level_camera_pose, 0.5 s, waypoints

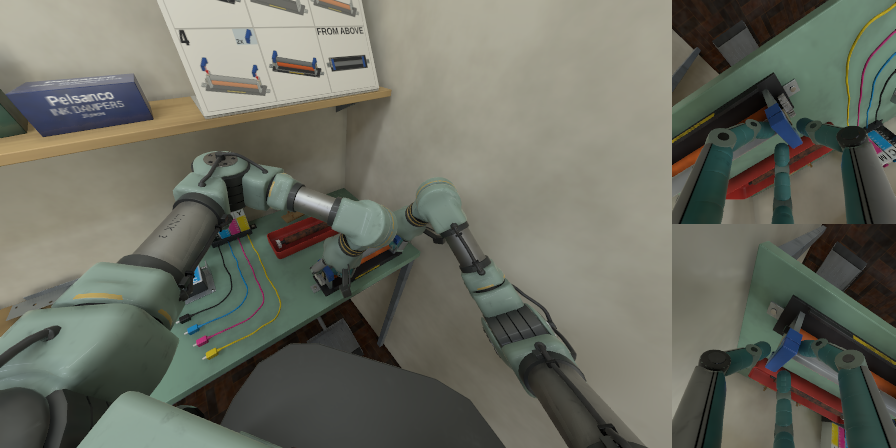R 168 482 481, -17 88 45, -86 9 -50, 37, tips 0 -26 147, 24 13 147, -23 13 147. L -22 481 362, -35 89 29, -81 -14 -57, 26, tips 0 25 146, 16 -11 144, -15 -12 144. Base. Head 16 42. Camera 555, 0 67 74, 100 0 0
R542620370483588545414509450037t500500500i500500500m500500500 L495620341465589529419486443026t500500500i500500500m500500500 B500500500 E500500

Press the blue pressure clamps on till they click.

R540615369479588542415504448034t500501500i498500500m501500500 L496615342471590531417493444034i506498502m494499502
